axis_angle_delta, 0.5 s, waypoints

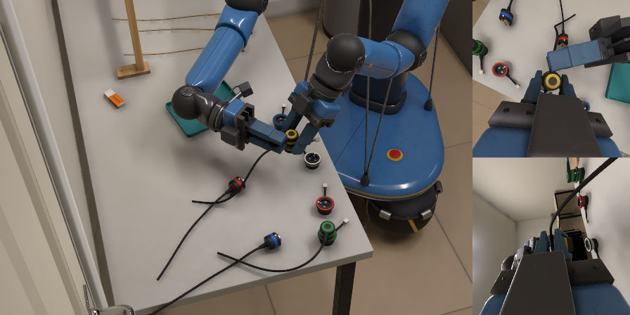R 686 70 114, 3 100 -3, 3 -3 -100, 15. L 656 84 93, 49 -27 -83, -43 -90 4, 37. Camera 1650 583 1311, -56 -36 -75, -50 87 -4

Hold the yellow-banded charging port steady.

right position: -0.2 -4.6 0.7; rotation: -0.69 -0.10 0.72 0.1; gripper: 1.5
left position: 3.1 -0.2 -3.6; rotation: 0.82 -0.54 0.19 1.3; gripper: 0.0
